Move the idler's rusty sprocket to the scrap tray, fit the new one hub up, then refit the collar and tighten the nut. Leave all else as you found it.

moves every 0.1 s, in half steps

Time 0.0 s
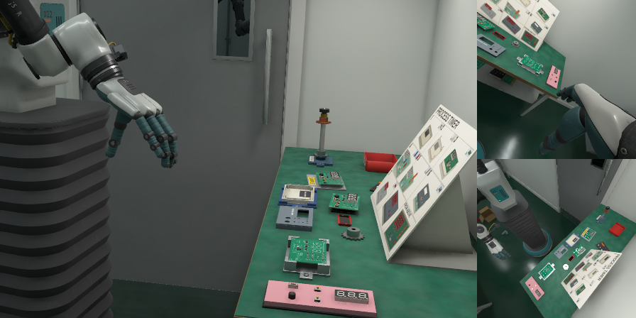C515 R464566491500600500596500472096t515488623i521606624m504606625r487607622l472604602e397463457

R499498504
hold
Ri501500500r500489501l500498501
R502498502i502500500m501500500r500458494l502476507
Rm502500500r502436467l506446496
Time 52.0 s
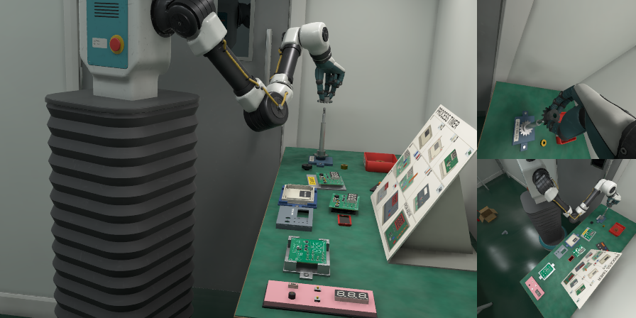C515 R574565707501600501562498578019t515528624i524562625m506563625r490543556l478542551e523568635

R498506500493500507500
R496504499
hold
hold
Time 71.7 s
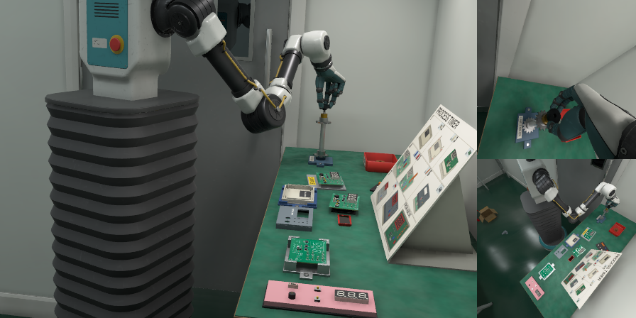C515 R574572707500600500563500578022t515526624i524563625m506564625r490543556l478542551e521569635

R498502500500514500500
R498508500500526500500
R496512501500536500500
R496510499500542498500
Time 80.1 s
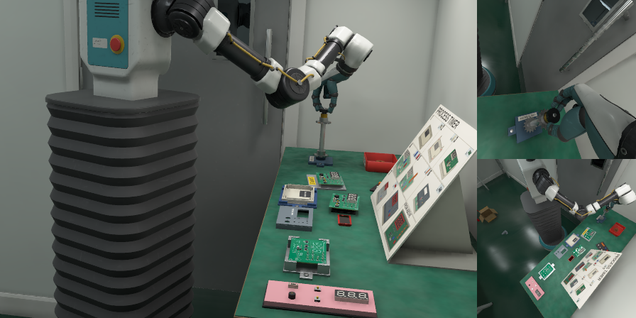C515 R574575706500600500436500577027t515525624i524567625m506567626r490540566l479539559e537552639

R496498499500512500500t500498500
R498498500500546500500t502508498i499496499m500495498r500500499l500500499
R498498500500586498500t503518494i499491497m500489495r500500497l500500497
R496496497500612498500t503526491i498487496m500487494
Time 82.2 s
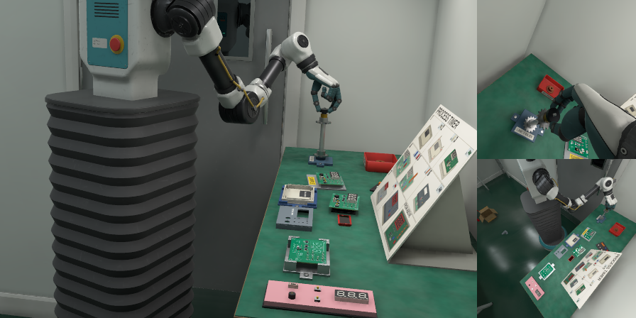C515 R574575706500600500599500486021t510528623i525564625m505564625r490542556l478542551e505569658

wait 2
R496492501t508515496i498492497m500493497
R495490503t501503500i500498500m500499500
R495484503t500498500i500502500m500502500
R496476501t500496500i500504500m500503500
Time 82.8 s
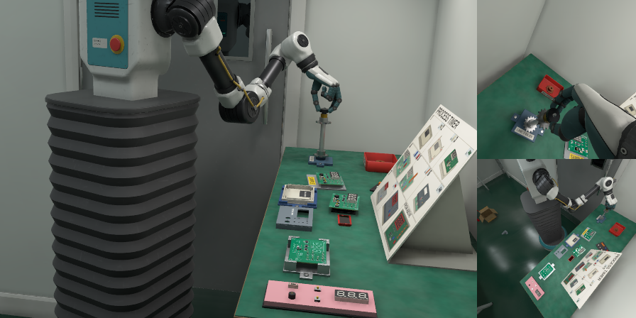C515 R574574706500600500599500485024t510527624i525566626m506566626r490543555l478542551e505569659

R496464501t501493500i500508500m500507500r500499502l500499501
R495458497500498498500t503481501i499519500m500520500r500498504
R485452493508492489500t504480501i499521500m500522500r500497505l501498505
R473452484514486482500r500499506l501499503
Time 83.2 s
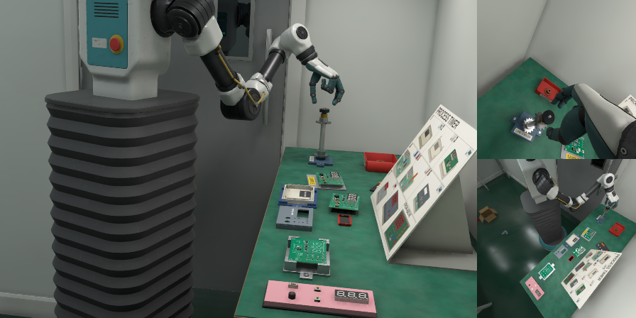C515 R573567706502600502599498487056t512511625i524583626m506583626r490541559l478541552e505567660

R461458480519480475500t502493500l501499506
R458460477518478473500i500501500r500500502l500499504
R450462473513472476500t501499500r500500502l500499504
R445458470508468481500r500500502l500500502
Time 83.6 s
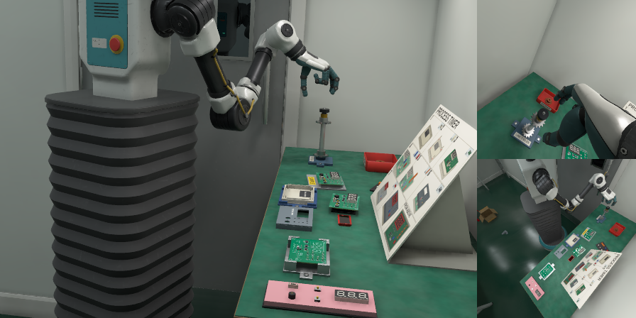C515 R566560703517598514599483500070t514504625i524589625m506590625r490540563l478539558e497574654

R443458470505468485500
R446462473505474485500r500500502
R461474482504484491500
hold
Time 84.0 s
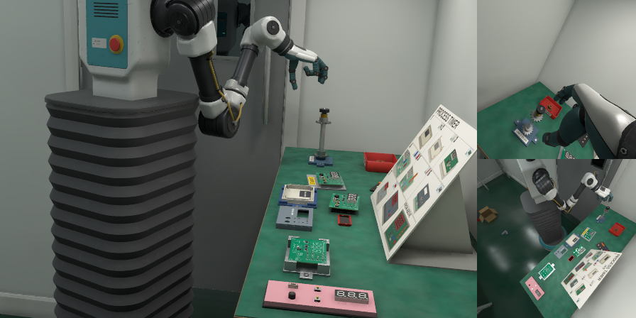C515 R557553698523595521595473517070t515504625i524589626m506590625r490540566l478539559e490578651

hold
hold
hold
hold
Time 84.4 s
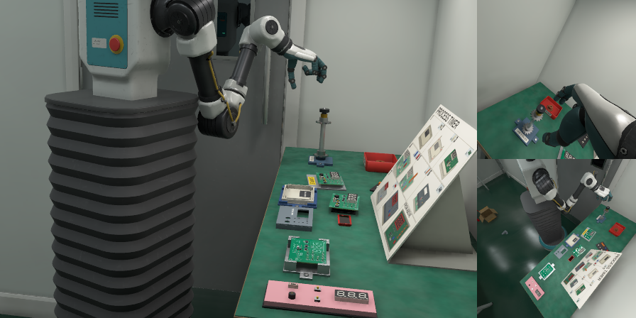C515 R557553698523595522595473517070t515504625i524589626m506590625r490540566l479539559e490578651

hold
R496498501
hold
hold
R498498500
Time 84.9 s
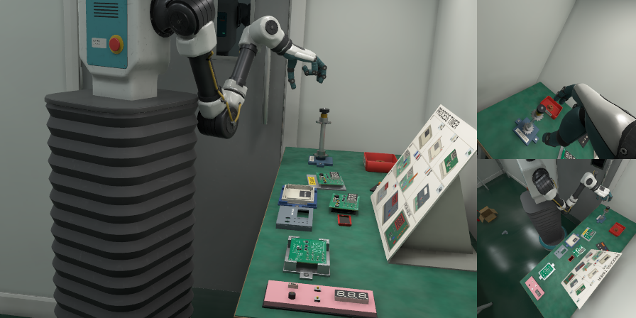C515 R557553698523595522595473517070t515504625i524589626m506590625r490540566l479539559e490578651

hold
hold
hold
hold
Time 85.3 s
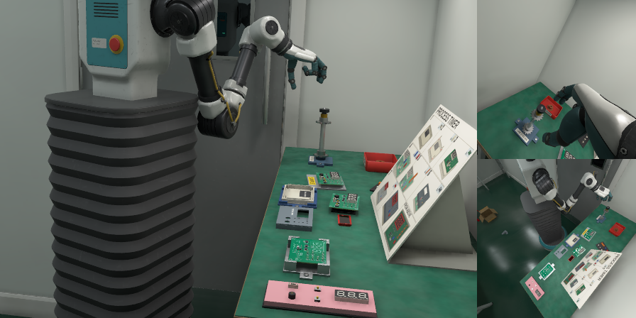C515 R557553698523595522595473517070t515504625i524589626m506590625r490540566l479539559e490578651

hold
hold
hold
hold
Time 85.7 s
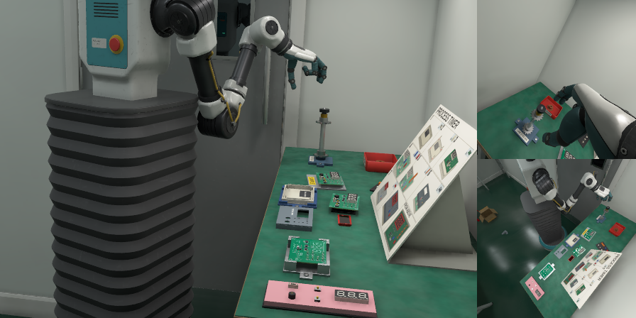C515 R557553698523595521595473517070t515504625i524589626m506590625r490540566l479539559e490578651

done
